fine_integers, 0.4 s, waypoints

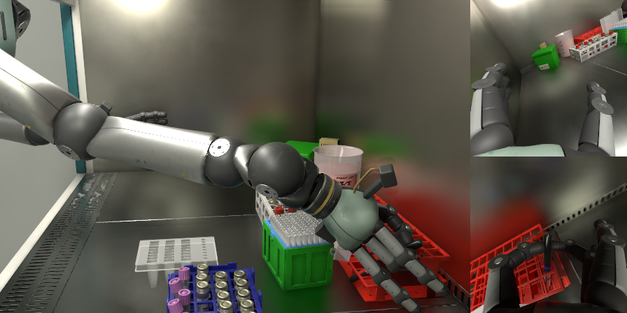R 840 -450 80, 85 -12 -52, -31 -90 -30, 5, tips 0 -14 128, 23 79 145, 0 9 130, -23 81 144. L 441 141 129, 97 -25 -7, -25 -86 -44, 126, tips 0 76 145, 23 -74 147, 0 -74 147, -23 -74 147. Camera 520 -991 374, 11 96 -25, 99 -12 0
83994,-44963,8043,-25711,6453,-14793,501,0,-1370,12831,2303,7855,14516,0,901,13013,-2303,8122,14407,44073,14131,12919,-20673,7592,-20426,12610,0,7575,14485,2303,-7410,14652,0,-7410,14652,-2303,-7410,14652

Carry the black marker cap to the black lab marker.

83639,-44510,7243,-25766,6456,-14594,0,0,125,11941,2303,7847,14522,0,-1400,11413,-2303,7914,14469,44177,14108,12912,-20676,7599,-20409,12610,0,7576,14485,2303,-7410,14652,0,-7410,14652,-2303,-7410,14652
